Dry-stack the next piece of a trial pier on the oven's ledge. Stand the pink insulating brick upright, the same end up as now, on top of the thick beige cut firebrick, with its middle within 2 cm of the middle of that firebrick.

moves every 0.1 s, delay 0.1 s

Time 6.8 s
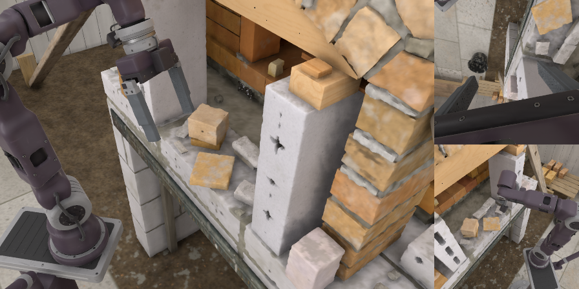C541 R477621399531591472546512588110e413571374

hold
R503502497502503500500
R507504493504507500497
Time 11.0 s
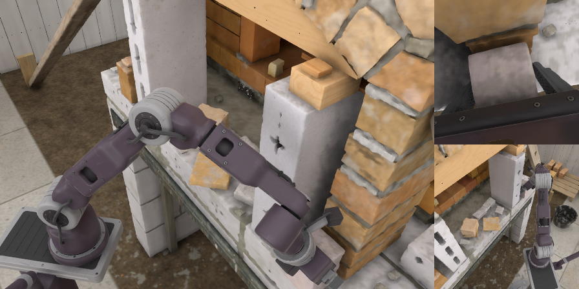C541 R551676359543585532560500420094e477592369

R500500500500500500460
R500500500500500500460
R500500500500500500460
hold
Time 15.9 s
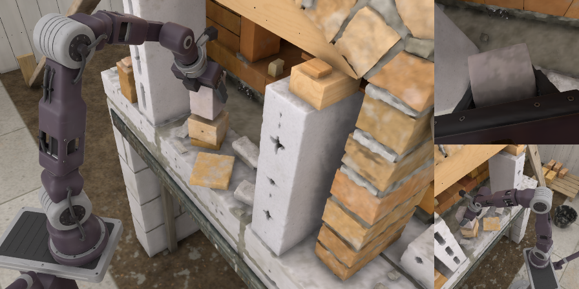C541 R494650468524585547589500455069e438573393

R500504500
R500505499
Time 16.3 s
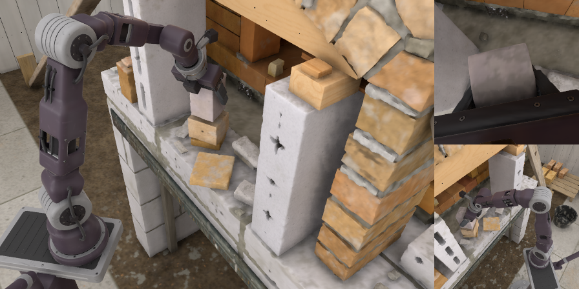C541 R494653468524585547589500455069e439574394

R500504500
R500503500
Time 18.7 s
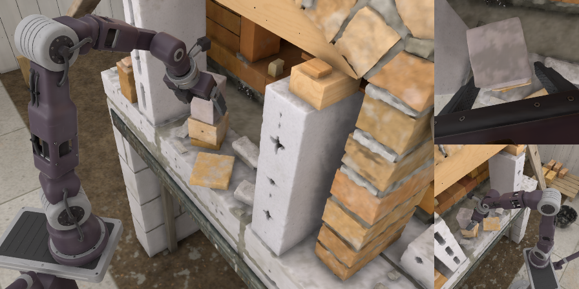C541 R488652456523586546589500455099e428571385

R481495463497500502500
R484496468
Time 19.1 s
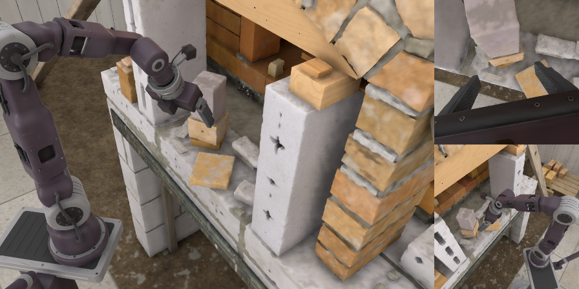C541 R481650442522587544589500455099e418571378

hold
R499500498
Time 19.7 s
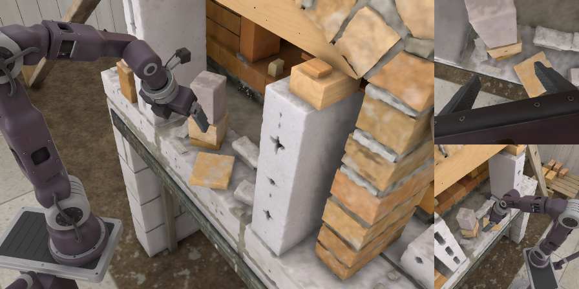C541 R479650439522587544589500455099e416571378

hold
hold
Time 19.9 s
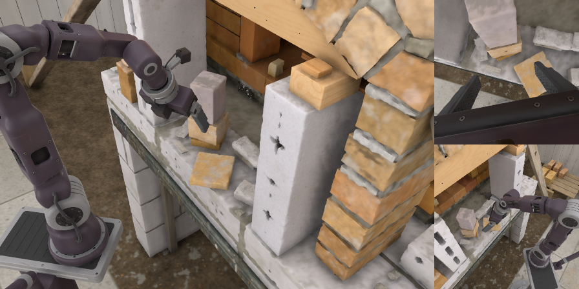C541 R479650439522587544589500455099e416571378

hold
hold
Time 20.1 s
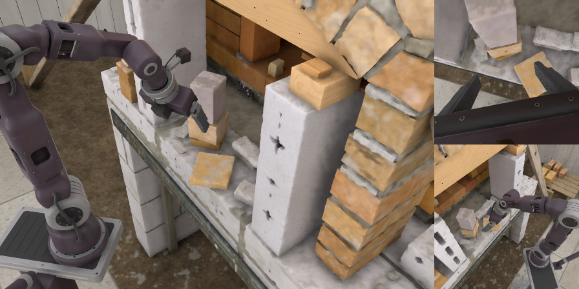C541 R479650439522587544589500455099e416571378

hold
hold
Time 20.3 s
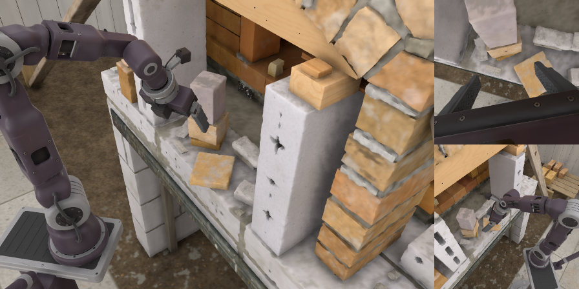C541 R479650439522587544589500455099e416571378

done
